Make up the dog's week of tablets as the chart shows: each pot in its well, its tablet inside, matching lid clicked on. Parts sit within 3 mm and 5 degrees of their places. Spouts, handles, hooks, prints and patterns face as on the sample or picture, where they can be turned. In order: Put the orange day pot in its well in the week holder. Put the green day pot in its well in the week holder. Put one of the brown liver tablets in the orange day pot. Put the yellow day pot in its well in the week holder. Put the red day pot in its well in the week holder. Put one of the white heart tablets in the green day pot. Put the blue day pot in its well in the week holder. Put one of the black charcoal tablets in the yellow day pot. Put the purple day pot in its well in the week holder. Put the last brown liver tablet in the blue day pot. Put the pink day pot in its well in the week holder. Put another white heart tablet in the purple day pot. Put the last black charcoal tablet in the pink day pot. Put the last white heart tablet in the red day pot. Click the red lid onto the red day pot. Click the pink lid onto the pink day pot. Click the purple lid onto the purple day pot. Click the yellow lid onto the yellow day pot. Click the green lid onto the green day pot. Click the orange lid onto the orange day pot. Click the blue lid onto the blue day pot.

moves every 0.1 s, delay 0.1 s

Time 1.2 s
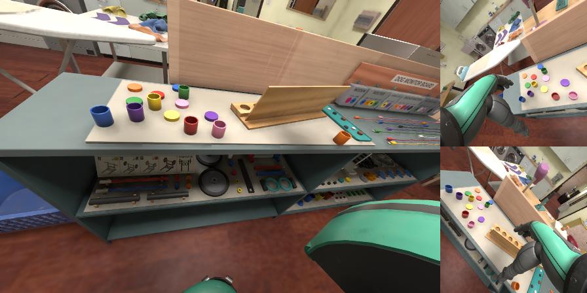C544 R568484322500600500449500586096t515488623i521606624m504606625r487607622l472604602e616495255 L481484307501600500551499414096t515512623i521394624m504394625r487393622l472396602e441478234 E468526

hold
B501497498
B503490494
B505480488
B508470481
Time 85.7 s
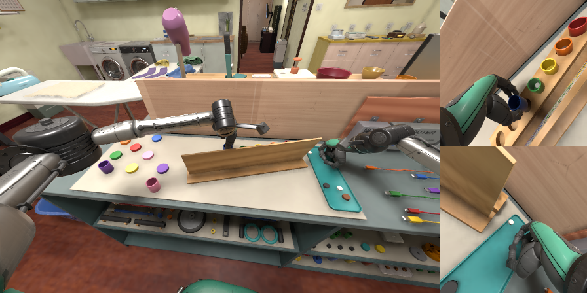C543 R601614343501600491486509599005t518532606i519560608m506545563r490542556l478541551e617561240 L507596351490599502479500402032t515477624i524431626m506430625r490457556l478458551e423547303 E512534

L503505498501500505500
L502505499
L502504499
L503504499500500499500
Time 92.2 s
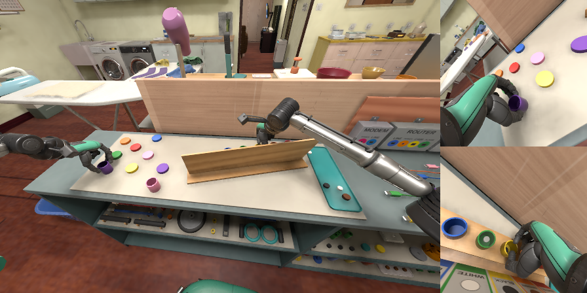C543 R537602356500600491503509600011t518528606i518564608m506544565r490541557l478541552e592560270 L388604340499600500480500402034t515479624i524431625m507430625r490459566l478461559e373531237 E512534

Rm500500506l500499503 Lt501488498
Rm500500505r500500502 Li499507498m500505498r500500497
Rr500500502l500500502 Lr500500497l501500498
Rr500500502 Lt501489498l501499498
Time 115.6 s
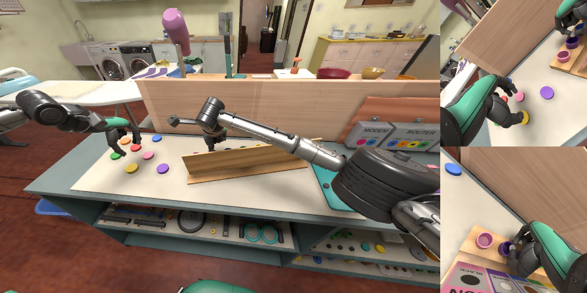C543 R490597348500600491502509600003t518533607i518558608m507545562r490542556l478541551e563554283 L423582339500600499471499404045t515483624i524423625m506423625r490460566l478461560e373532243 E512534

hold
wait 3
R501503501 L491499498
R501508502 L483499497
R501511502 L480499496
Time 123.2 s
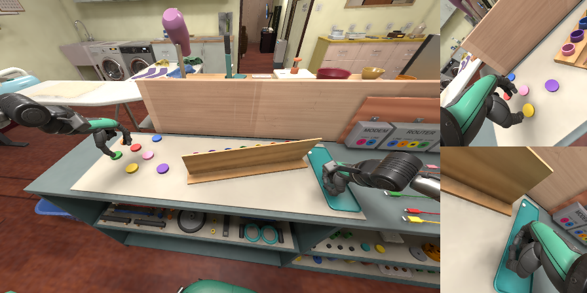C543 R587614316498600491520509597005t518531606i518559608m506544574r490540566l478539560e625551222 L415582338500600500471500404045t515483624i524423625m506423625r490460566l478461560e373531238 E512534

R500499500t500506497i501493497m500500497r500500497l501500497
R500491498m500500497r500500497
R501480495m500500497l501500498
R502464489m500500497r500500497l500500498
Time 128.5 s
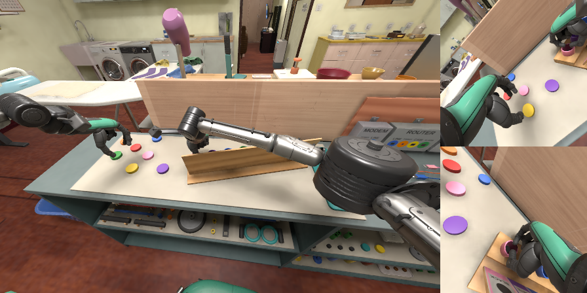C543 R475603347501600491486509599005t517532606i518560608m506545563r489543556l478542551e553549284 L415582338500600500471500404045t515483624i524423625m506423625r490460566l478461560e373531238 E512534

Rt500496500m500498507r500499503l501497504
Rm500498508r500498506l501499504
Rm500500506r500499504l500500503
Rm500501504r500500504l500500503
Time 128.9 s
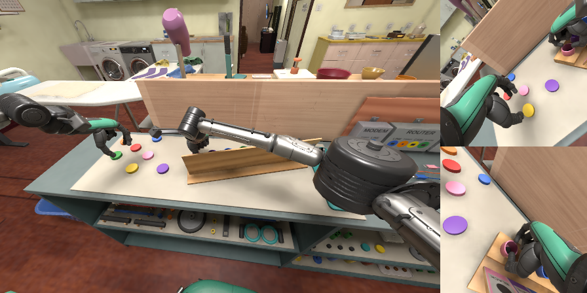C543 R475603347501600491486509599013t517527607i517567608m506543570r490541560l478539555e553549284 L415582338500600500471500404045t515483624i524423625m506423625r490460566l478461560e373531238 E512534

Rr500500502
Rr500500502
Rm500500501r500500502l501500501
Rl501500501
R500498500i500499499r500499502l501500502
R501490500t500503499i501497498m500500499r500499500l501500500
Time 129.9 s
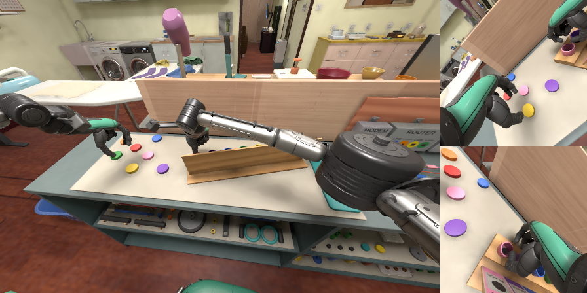C543 R475595347501600492486509599010t518529606i518565607m506543574r490540566l478539559e554546285 L415582338500600500471500404045t515483624i524423625m506423625r490460566l478461560e373531238 E512534

R512444500t500499501i500501501m500500501r500500501
R526452501500498500500m500500502
R539462503501498501500l500500501
R551478504501498501500
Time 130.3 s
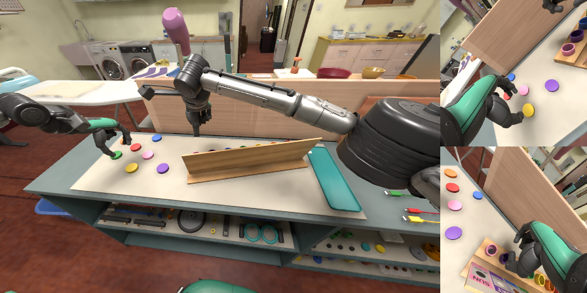C543 R481573347501600493483507598010t518529606i518565608m506543574r490540566l479539559e559534285 L415581338500600500471500404045t515483624i524423625m506423625r490460566l478461560e373531238 E512534

R556491504501498500500
R559499504500498500500e547503487
R559501505500498500500
R559500505
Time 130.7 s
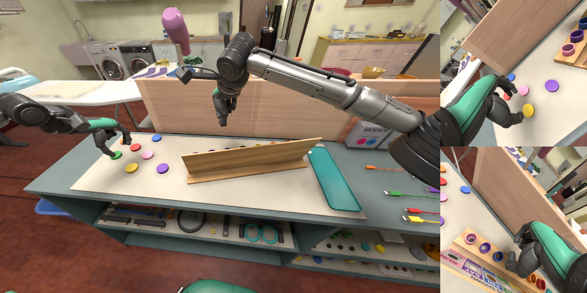C543 R502567349501600495480505598011t518529607i518566608m506543574r490540566l479539560e578534281 L415581338500600500471500404045t515483624i524423625m506423625r490460566l478461560e373531238 E512534

R558501504501498500500
R559500504
R559501504500498500500e534502477
R559500505500499500500
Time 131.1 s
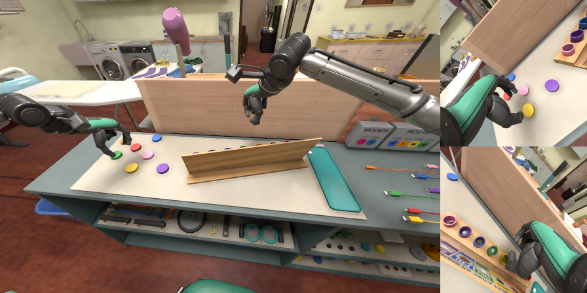C543 R526568351500600496478504597011t518529607i518566608m506543574r490540566l479539560e594537273 L415581338500600500471500404045t515483624i524423625m506423625r490460566l478461560e373531238 E512534

R558500504501498500500
R558501504
R559500504501498500500
R559501505
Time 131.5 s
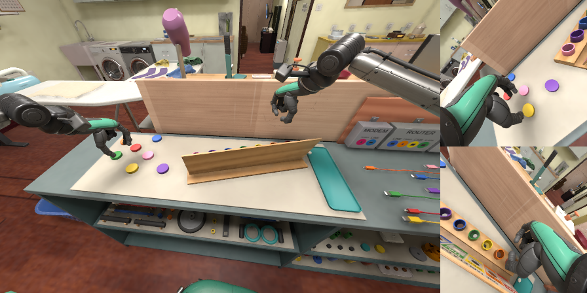C543 R550568353500600497476503597011t518529607i518566608m506543574r490540566l479539560e606539264 L415582338500600500471500404045t515483624i524423625m506423625r490460566l478461560e373531238 E512534

R558501505501498500500e516500481
R558503504e514499483
R556507504501498500500
R548523503501498500500
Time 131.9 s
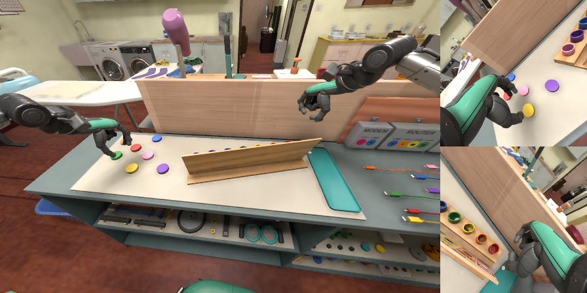C543 R574569355500600498473502596011t518529607i518566608m506543574r490540566l479539560e613539256 L415582338500600500471500404045t515483624i524423625m506423625r490460566l478461560e373531238 E512534

R537537503501498500500
R522550502
R510554501501499500500
R502554500501498500500e500517495
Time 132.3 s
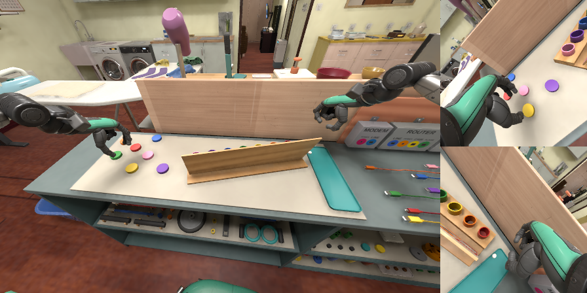C543 R590582356500600499471501596011t518529607i518566608m506543574r490540566l479539560e615544252 L415581338500600500471500404045t515483624i524423625m506423625r490460566l478461560e373531238 E512534

R501547500
R500534500501499500500
R499522500
R500510500
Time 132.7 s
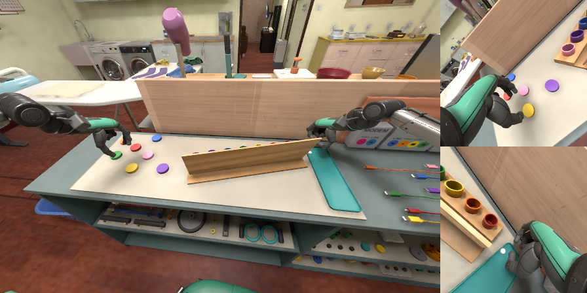C543 R590601356500600499469501595011t518529607i518566608m506543574r490540566l479539560e615551251 L415581338500600500471500404045t515483624i524423625m506423625r490460566l478461560e373531238 E512534

hold
hold
hold
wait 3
R500501498500502500500
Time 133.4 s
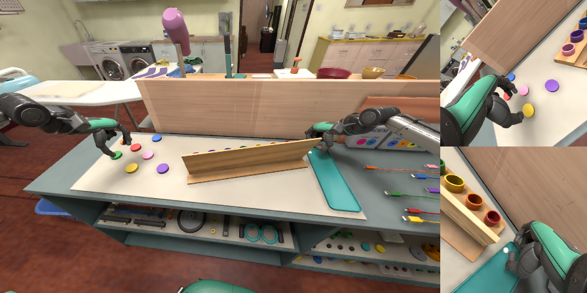C543 R590604356500600500469500595011t518529607i518566608m506543574r490540566l479539560e614552251 L415581338500600500471500404045t515483624i524423625m506423625r490460566l478461560e373531238 E512534

R500503497500506500500
R501507494500510500500
R501509492500514500500
R502510491500515500500
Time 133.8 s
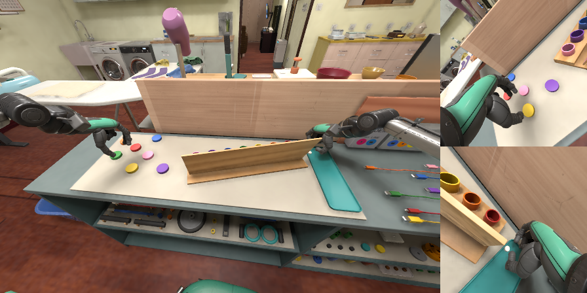C543 R591606354500600500478500598011t518529607i518566608m506543574r490540566l479539560e615552249 L415581338500600500471500404045t515483624i524423625m506423625r490460566l478461560e373531238 E512534

R502510492500513500500
R501513495500509500500
R500515498
R499513499
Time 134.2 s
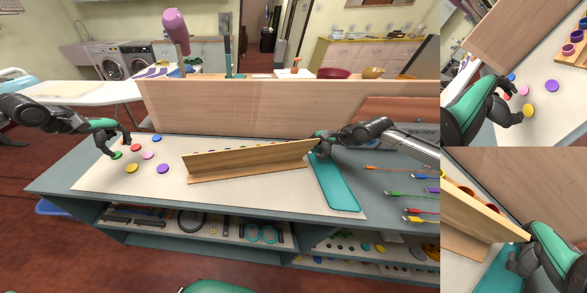C543 R591611352500600500494500600011t518529607i518566608m506543574r490540566l479539560e617553246 L415581338500600500471500404045t515483624i524423625m506423625r490460566l478461560e373531238 E512534

R501508499
R505502497
R509500493
R511500491
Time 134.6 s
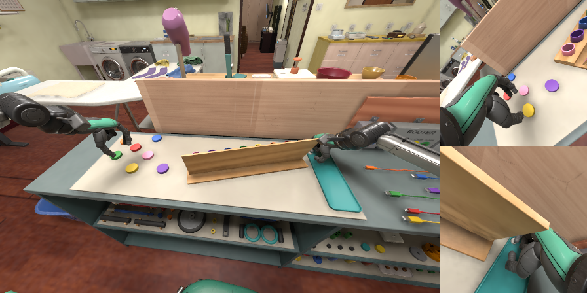C543 R593613351500600500494500600010t518529607i518565608m506543574r490540566l479539560e617554246 L415581338500600500471500404045t515483624i524423625m506423625r490460566l478461560e373531238 E512534

R512500491
R512500491
R510499492
R506492496e504492495
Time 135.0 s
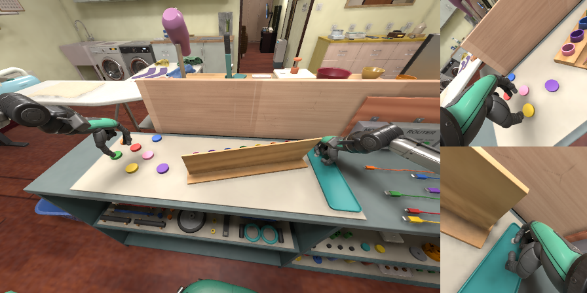C543 R597613347500600500494500600010t518529607i518565607m506543574r490540566l479539560e619554242 L415581338500600500471500404045t515483624i524423625m506423625r490460566l478461560e373531238 E512534

R502485501500499500500
R500482505498493499500
R499486507495487499500
R499487510495484499500
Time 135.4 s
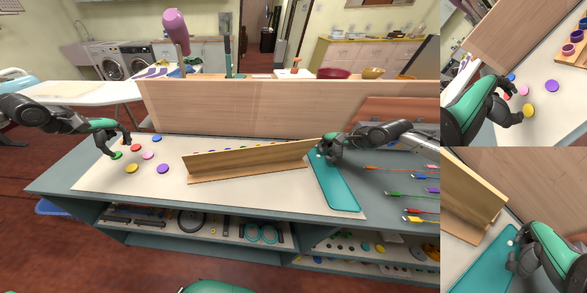C543 R598608348501600498488502599010t518529607i518565608m506543574r490540566l479539560e620551241 L415582338500600500471500404045t515483624i524423625m506423625r490460566l478461560e373531238 E512534

R498489509495485499500
R499492507497489499500
R499494504498493500500
hold
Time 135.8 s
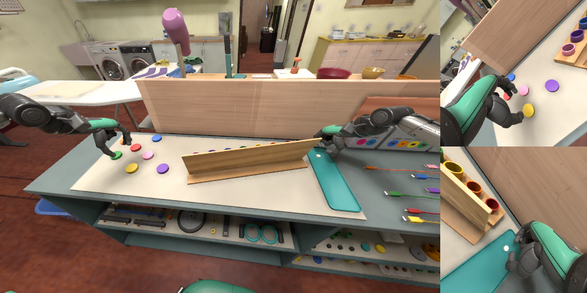C543 R598605350503600493470508595010t518529607i518565608m506543574r490540566l479539560e616550248 L415582338500600500471500404045t515483624i524423625m506423625r490460566l478461560e373531238 E512534

hold
R500500500
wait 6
R501500500
hold
hold
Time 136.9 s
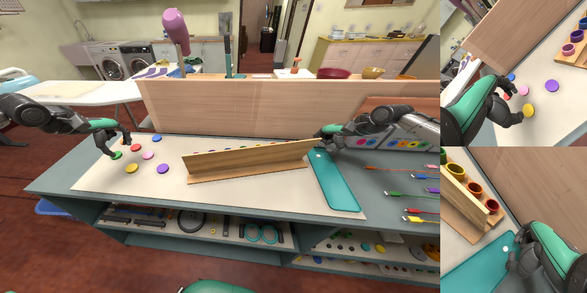C543 R598604351503600492469508595010t518529607i518565608m506543574r490540566l479539560e616550249 L415582338500600500471500404045t515483624i524423625m506423625r490460566l478461560e373531238 E512534

hold
R500506500
R500513500
R499520500
R499523500t500503500i500497500
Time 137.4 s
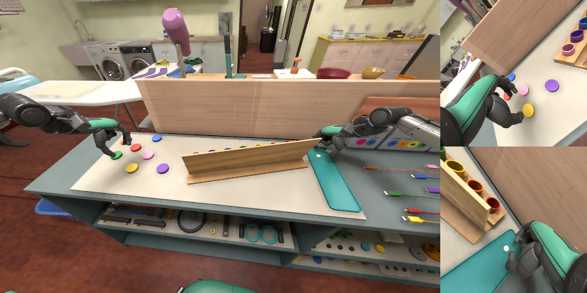C543 R598607351502600492469508595010t518529607i518565608m506543574r490540566l479539560e615551249 L415582338500600500471500404045t515483624i524423625m506423625r490460566l478461560e373531238 E512534

R500519499t500505500i500495500
R500513499
R500506500i501495500
Ri501495500
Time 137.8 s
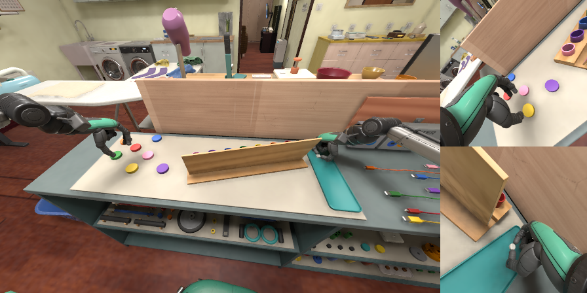C543 R598614351502600492469508595005t518533607i518562608m506543574r490540566l479539560e615554249 L415582338500600500471500404045t515483624i524423625m506423625r490460566l478461560e373531238 E512534

Rt500497500i500499500
Rt500500498i500498498m500500499r500500499l500500499
Rt500502498i500498498m500500497r500500497l500500497
hold
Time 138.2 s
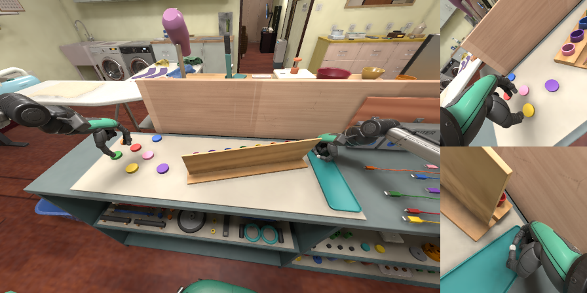C543 R598615351502600492469508595005t518532606i518559608m506543574r490540566l479539560e614554250 L415582338500600500471500404045t515483624i524423625m506423625r490460566l478461560e373531238 E512534

Rt500503499i500497499m500500497r500500497
R500498500i501495498m500500497r500500497l501501498
R500490500t500504499i501494498m500500497l501501498
R500479500i501493497m500500497r500500497l501501498
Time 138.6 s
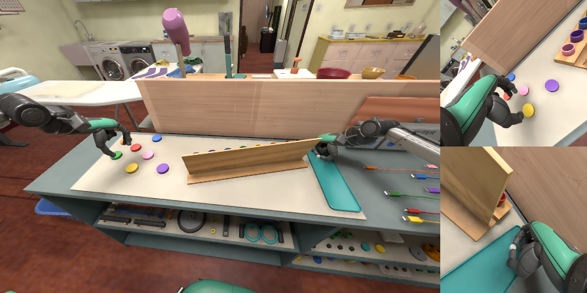C543 R598615351502600492469508595003t518533606i518559608m506543570r490540562l478540556e614554250 L415582338500600500471500404045t515483624i524423625m506423625r490460566l478461560e373531238 E512534

R500463500500502500500t500505498m500500497r500501497l500501498
R499450500499505500500e505479500
R498441500499507500500t501506497i501493497m500500497r500501497l500500498
R495440501500508500500
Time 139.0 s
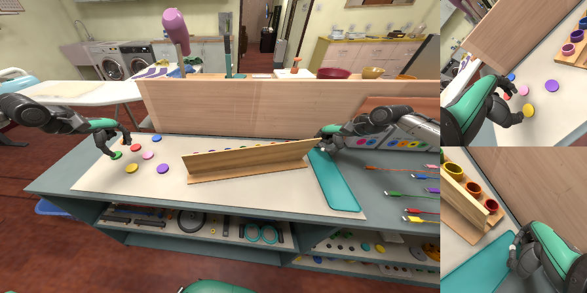C543 R597602351502600492472509596003t517533607i518558608m506544567r490541559l478541554e616549249 L415581338500600500471500404045t515483624i524423625m506423625r490460566l478461560e373531238 E512534

R486445503500508500500m500501497r500501498l500501498
R475453507500509500500
R459470512499509500500
R450489514499509500500m500501499r500501499l500500499e483493524
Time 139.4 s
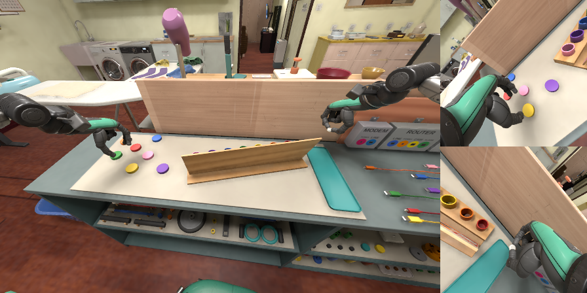C543 R592579352501600492483508598003t518533607i518558608m507544563r490542557l478542552e616542252 L415581338500600500471500404045t515483624i524423625m506423625r490460566l478461560e373531238 E512534

R448511514500508500500e482500523
R455526512500508500500e483506519
R470539508500508500500
R485542504500507500500
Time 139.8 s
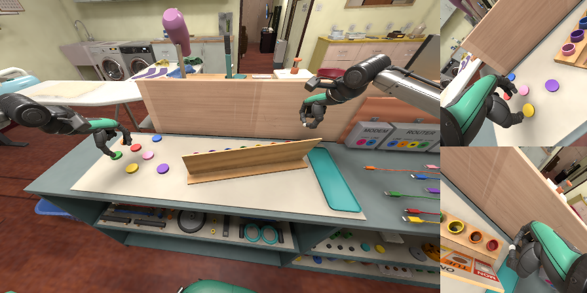C543 R573581358500600491495509599004t518533607i518558608m506545562r490543556l478542551e609541261 L415582338500600500471500404045t515483624i524423625m506423625r490460566l478461560e373531238 E512534

R496535501501505500500
R499523500501503500500
R500511500
hold
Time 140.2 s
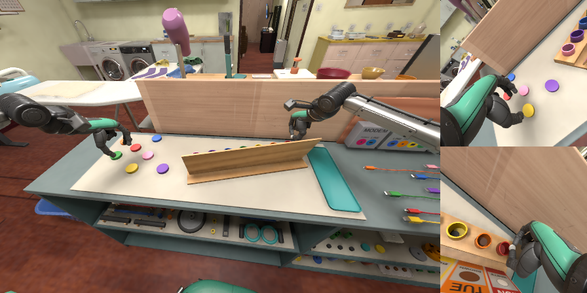C543 R569595359500600491503509600004t518533607i518558608m506545562r490543556l478542551e606547262 L415582338500600500471500404045t515483624i524423625m506423625r490460566l478461560e373531238 E512534

hold
hold
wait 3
R500505501
R500511502
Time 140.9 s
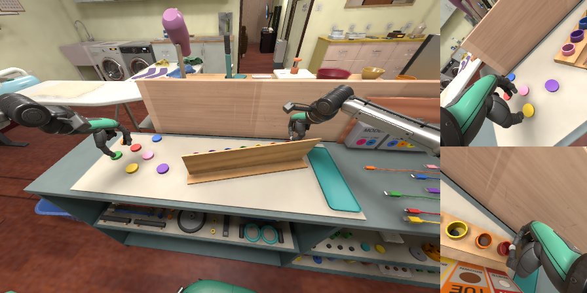C543 R569596359500600492503508600004t518533607i518558608m506545562r490543556l478542551e606547262 L415582338500600500471500404045t515483624i524423625m506423625r490460566l478461560e373531238 E512534

R500515502
R500514502
R501510501
R501506500t500505498i501495497
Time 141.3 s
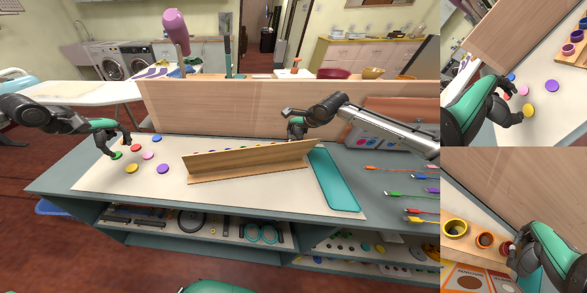C543 R569601360500600491503509600004t518533607i518558608m506545562r490543556l478542551e605549263 L415582338500600500471500404045t515483624i524423625m506423625r490460566l478461560e373531238 E512534

Rt500502499i500498499
Rt500499500i500501500
Rt500498500
Rt500497500i500502500
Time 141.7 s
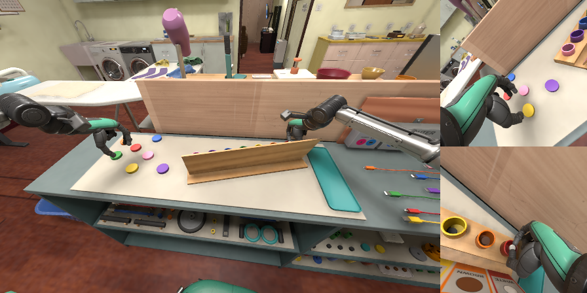C543 R569603360500600492503508600004t518533607i518558608m506545562r490543556l478542551e605550263 L415582338500600500471500404045t515483624i524423625m506423625r490460566l478461560e373531238 E512534

Rt500497500i499504500m500500501
Rt500496500i499507500m500499505r500497503l500499501
Rt500498500m500499506r500498506l501498505
Ri500503500m500500506r500499505l501499504
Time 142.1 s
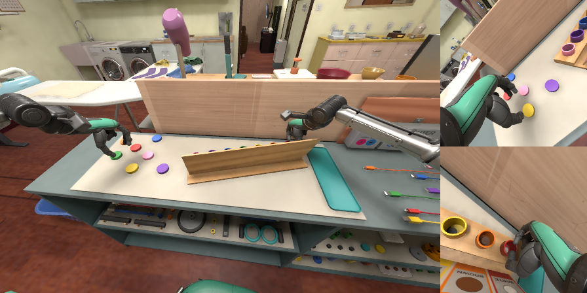C543 R569603360500600492503508600010t518529607i518563608m506545564r490542556l478541551e605550263 L415582338500600500471500404045t515483624i524423625m506423625r490460566l478461560e373531238 E512534

Rm500500506r500500503l501499506
Rm500499505r500500502
Rm500499504r500500502l500499504
Rr500500502l500500502
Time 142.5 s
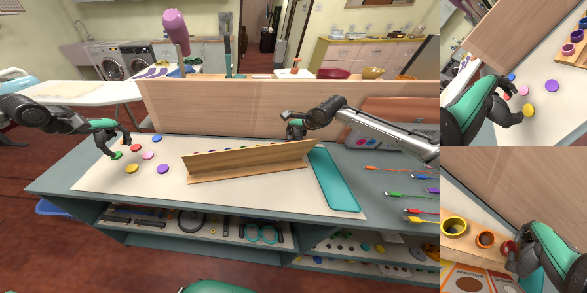C543 R569603360500600492503508600012t518528607i518566608m506544572r490540562l479540557e605550263 L415582338500600500471500404045t515483624i524423625m506423625r490460566l478461560e373531238 E512534

Rr500500502
Rr500500502
Rr500500502
R500498500t499498500i499502500
R502492502t499492500i499508499
R506485504501500500500t498490501i498513501
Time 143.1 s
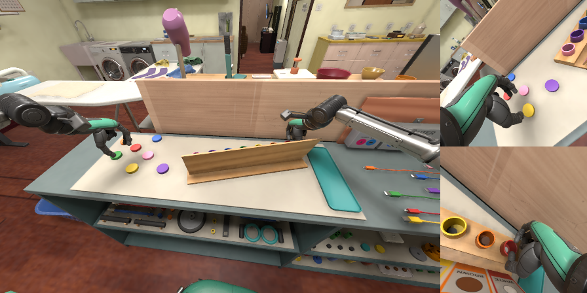C543 R569603360500600492503508600012t518528607i518566608m506543574r490540566l478539559e605550263 L415582338500600500471500404045t515483624i524423625m506423625r490460566l478461560e373531238 E512534

R515480510504500500500t497486508i498516509
R523479514506500500500t498485514i499517517
R522483514506500500500t500485515i500510514
R515489510504500500500t501489510
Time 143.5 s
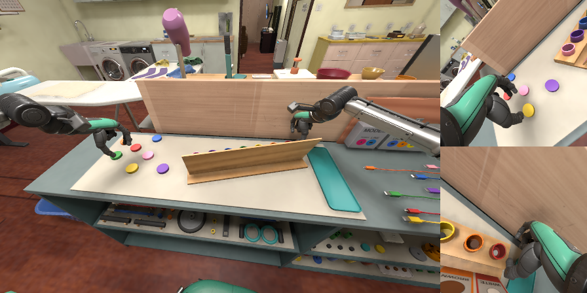C543 R574596364500600496503504600036t515513615i515585618m506544574r490540566l478540559e606548262 L415582338500600500471500404045t515483624i524423625m506423625r490460566l478461560e373531238 E512534

R507495505t502495504i500503502e501495500
hold
Rt501499500
Rt499499500
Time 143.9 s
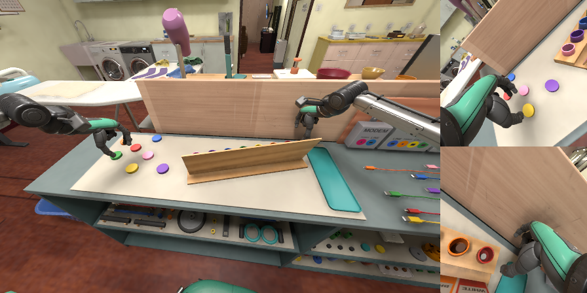C543 R578593367500600499503501600050t517503624i515592626m506544574r490540566l478540559e607546262 L415582338500600500471500404045t515483624i524423625m506423625r490460566l478461560e373531238 E512534

Rt498499500
hold
hold
R491500499 L496503507t500505500i500495500m500495500
R480500497 L492508517500499500500
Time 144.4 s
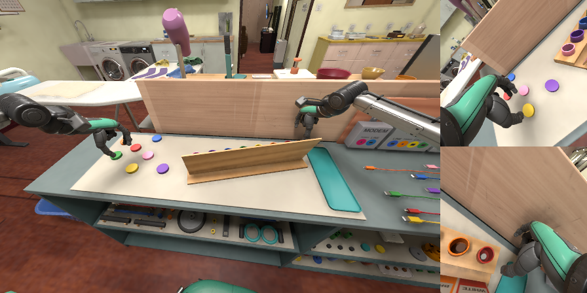C543 R578593367500600500503500600052t515502624i515593626m506544574r490540566l478540559e607546262 L415582338500600500471500404045t515483624i524423625m506423625r490460566l478461560e373531238 E512534

R462500495 L487515530499498500500
R450500494 L482520541500497500500
R443500493 L479523548500496500500
R441500492e483500515 L479524549500496501500
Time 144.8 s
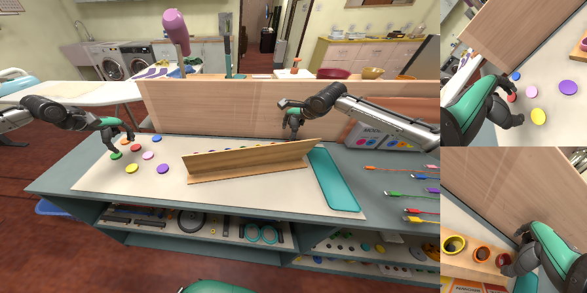C543 R562593365500600500503500600051t515502624i515593626m506544574r490540566l478540559e604547265 L410588351501600500474500403054t515488624i524419625m506418625r490460566l478461560e374534247 E512534

R441500491e480499517 L481522545501497501500
R441499491e477499517 L483519540501497501500
R441500491e473501518 L487513529
R441499491e470501518 L491508519501498501500
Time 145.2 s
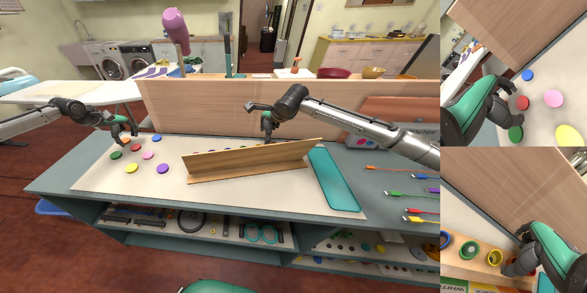C543 R538593361500600500503500600051t515502624i515593626m506544574r490540566l478540559e596547271 L402597369500600499478499402054t515488624i524419625m506418625r490460566l478461560e378539263 E512534

R441500491e467501518 L495504509
R442499491e465500517
R446500492e465500514
R452500493e467500512
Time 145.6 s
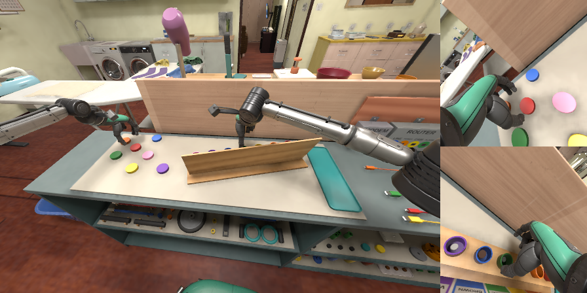C543 R514593357500600499503501600051t515502624i515593626m506544574r490540566l478540559e583547279 L401598373500600500479500402054t515488624i524419625m506418625r490460566l478461560e380540267 E512534

R465499495
R477500496
R489499499
hold
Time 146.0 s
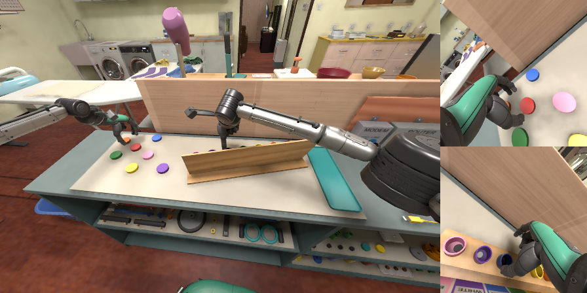C543 R501593356500600500503500600051t515502624i515593626m506544574r490540566l478540559e572547282 L401598373500600500479500402054t515488624i524419625m506418625r490460566l478461560e380540267 E512534

hold
hold
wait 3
R494500500501498500500 L502507499
R486501500501495500500 L503515497
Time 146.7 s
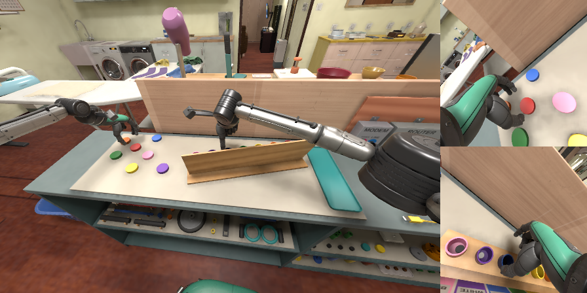C543 R501593356500600500503500600051t515502624i515593626m506544574r490540566l478540559e571547282 L401598373500600500479500402054t515488624i524419625m506418625r490460566l478461560e380540267 E512534

R474503501500491500500 L504523497
R464504502500488500500 L502525498t500496500i500503500m500503500
R456504502500486500500e469497504 L501522499t500494500i500505500m500505500
R454504501500485500500e467490504 L500516499t500494500i500505500m500505500
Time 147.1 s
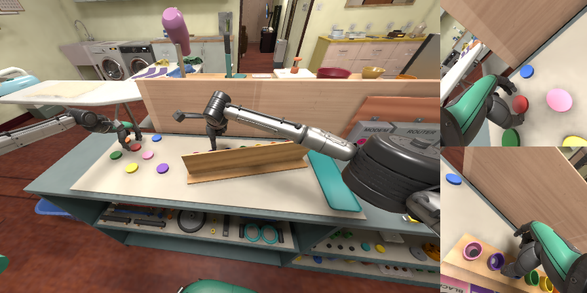C543 R489594357500600500490500599051t515502624i515593626m506544574r490540566l478540559e565548284 L402607372500600500479500402051t515486624i524420625m506420625r490460566l478461560e381541267 E512534

R460503501501487500500e470490503 Lt500495500i500505500m500505500
R467503501501489500500e474496501 L500502499i500505500m500505500
R477502501500492501500e481500500 Lt500497500i500505500m500505500
R485501501500495501500 Lt500499500i499500500m500501500
